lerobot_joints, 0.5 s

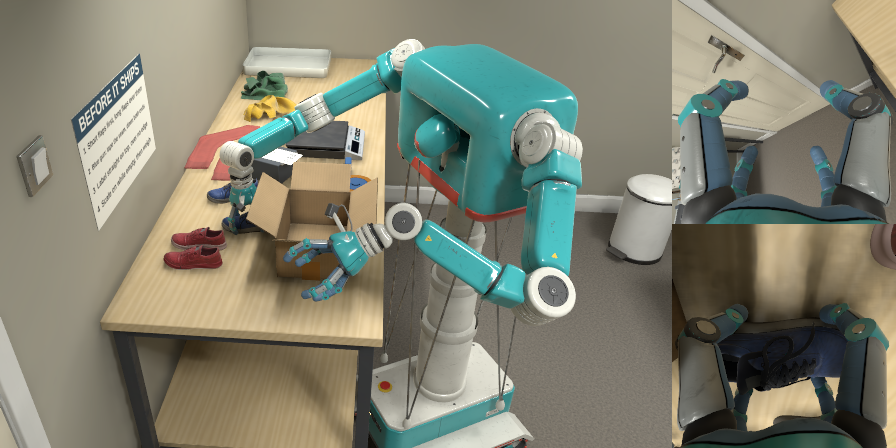R joints 47 35 -42 64 59 -91 93, 519 -296 20, -10 3 -100, 40 -91 -6, 92, tips 0 -53 124, 53 0 123, 0 53 123, -53 0 123. L joints 29 49 -20 117 29 -64 120, 574 284 267, 86 -17 -48, -24 -97 -9, 92, tips 0 53 123, 52 0 123, 0 -53 123, -53 0 123. Torso joints 506. Base. Camera 891 1138 997, -34 -76 -56, -92 40 1
{"right_j1.pos": 47.0, "right_j2.pos": 34.8, "right_j3.pos": -42.2, "right_j4.pos": 64.3, "right_j5.pos": 59.2, "right_j6.pos": -90.5, "right_j7.pos": 92.8, "right_grip.pos": 73, "right_thumb_x.pos": 0.0, "right_thumb_y.pos": -53.1, "right_thumb_z.pos": 123.5, "right_index_x.pos": 52.5, "right_index_y.pos": 0.0, "right_index_z.pos": 123.5, "right_middle_x.pos": 0.0, "right_middle_y.pos": 52.5, "right_middle_z.pos": 123.5, "right_ring_x.pos": -52.5, "right_ring_y.pos": 0.0, "right_ring_z.pos": 123.5, "left_j1.pos": 29.4, "left_j2.pos": 48.9, "left_j3.pos": -20.0, "left_j4.pos": 117.0, "left_j5.pos": 28.9, "left_j6.pos": -63.8, "left_j7.pos": 119.8, "left_grip.pos": 73, "left_thumb_x.pos": 0.0, "left_thumb_y.pos": 53.0, "left_thumb_z.pos": 123.3, "left_index_x.pos": 52.3, "left_index_y.pos": 0.0, "left_index_z.pos": 123.1, "left_middle_x.pos": 0.0, "left_middle_y.pos": -52.6, "left_middle_z.pos": 123.2, "left_ring_x.pos": -52.6, "left_ring_y.pos": 0.0, "left_ring_z.pos": 123.2, "t1.pos": 506.3, "forward.pos": 0.0, "left.pos": 0.0, "turn_left.pos": 0.0}

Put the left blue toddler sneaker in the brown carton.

{"right_j1.pos": 47.0, "right_j2.pos": 34.9, "right_j3.pos": -42.2, "right_j4.pos": 64.4, "right_j5.pos": 59.2, "right_j6.pos": -90.5, "right_j7.pos": 92.8, "right_grip.pos": 55, "right_thumb_x.pos": 0.0, "right_thumb_y.pos": -40.1, "right_thumb_z.pos": 123.5, "right_index_x.pos": 44.3, "right_index_y.pos": 0.0, "right_index_z.pos": 123.5, "right_middle_x.pos": 0.0, "right_middle_y.pos": 44.4, "right_middle_z.pos": 123.5, "right_ring_x.pos": -39.7, "right_ring_y.pos": 0.0, "right_ring_z.pos": 123.5, "left_j1.pos": 29.4, "left_j2.pos": 48.9, "left_j3.pos": -20.0, "left_j4.pos": 117.0, "left_j5.pos": 28.9, "left_j6.pos": -63.7, "left_j7.pos": 119.8, "left_grip.pos": 73, "left_thumb_x.pos": 0.0, "left_thumb_y.pos": 52.5, "left_thumb_z.pos": 123.2, "left_index_x.pos": 52.6, "left_index_y.pos": 0.0, "left_index_z.pos": 123.1, "left_middle_x.pos": 0.0, "left_middle_y.pos": -52.6, "left_middle_z.pos": 123.1, "left_ring_x.pos": -52.6, "left_ring_y.pos": 0.0, "left_ring_z.pos": 123.1, "t1.pos": 506.3, "forward.pos": -0.1, "left.pos": 0.0, "turn_left.pos": 0.0}
